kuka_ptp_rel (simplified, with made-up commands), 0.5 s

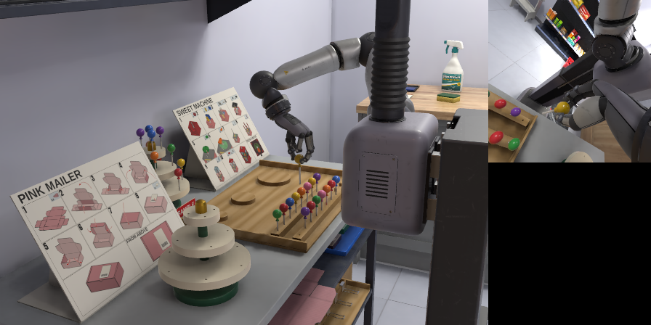R joints 153 53 30 119 148 96 53, 301 -192 243, 0 0 -100, -98 22 0, 18, tips 13 22 104, 19 54 105, 5 52 105, -8 36 47. Torso joints 826. Base. Camera -163 1025 676, 43 -84 -32, -90 -44 -3

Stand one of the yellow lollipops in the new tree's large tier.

PTP_REL {A1 -5.02, A2 -6.68, A3 3.91, A4 -3.82, A5 -0.14, A6 1.24, A7 -8.11}
GRIP(3.3)
SET_thumb({thumb_x -1.4, thumb_y -0.7, thumb_z -0.1})
